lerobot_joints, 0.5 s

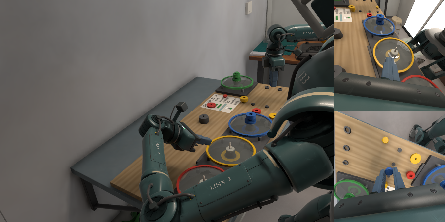R joints 64 95 -63 121 -88 90 -6, 323 -422 979, 0 -1 -100, -55 84 -1, 20. L joints 58 41 -65 97 -59 77 -74, 384 50 959, -42 -72 -55, -86 50 0, 0. Torso joints 398. Base. Camera 17 674 1478, 56 -68 -48, -81 -58 -12
{"right_j1.pos": 64.5, "right_j2.pos": 94.9, "right_j3.pos": -63.1, "right_j4.pos": 121.4, "right_j5.pos": -87.8, "right_j6.pos": 90.2, "right_j7.pos": -6.1, "right_grip.pos": 18, "left_j1.pos": 58.3, "left_j2.pos": 40.5, "left_j3.pos": -64.8, "left_j4.pos": 96.9, "left_j5.pos": -59.1, "left_j6.pos": 77.1, "left_j7.pos": -74.0, "left_grip.pos": 0, "t1.pos": 398.0, "forward.pos": 0.0, "left.pos": 0.0, "turn_left.pos": 0.0}

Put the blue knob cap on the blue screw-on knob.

{"right_j1.pos": 71.2, "right_j2.pos": 81.9, "right_j3.pos": -62.3, "right_j4.pos": 130.3, "right_j5.pos": -86.2, "right_j6.pos": 99.1, "right_j7.pos": -6.0, "right_grip.pos": 0, "left_j1.pos": 58.2, "left_j2.pos": 40.5, "left_j3.pos": -64.9, "left_j4.pos": 96.8, "left_j5.pos": -59.2, "left_j6.pos": 77.1, "left_j7.pos": -74.2, "left_grip.pos": 0, "t1.pos": 399.4, "forward.pos": -0.1, "left.pos": -0.1, "turn_left.pos": 0.0}
